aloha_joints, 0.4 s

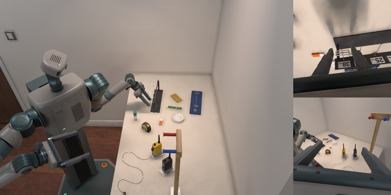R joints 70 70 -52 143 -59 35 -7, 389 -90 1274, 10 96 -27, 97 -16 -20, 128. L joints -32 2 85 132 51 -94 -17, 84 637 865, 42 33 -85, -62 78 0, 56. Torso joints 765. Base. Camera 1192 -345 2249, -56 49 -67, 68 73 -4
[-0.561, 0.041, 1.491, 2.300, 0.894, -1.635, -0.304, 0.44, 1.226, 1.220, -0.906, 2.502, -1.031, 0.602, -0.120, 1.00, 0.765, 0.000, 0.000, 0.000]

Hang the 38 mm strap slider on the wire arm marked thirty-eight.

[-0.584, 0.041, 1.541, 2.345, 0.946, -1.673, -0.283, 0.44, 1.225, 1.221, -0.906, 2.503, -1.031, 0.602, -0.121, 1.00, 0.765, 0.000, 0.000, 0.000]
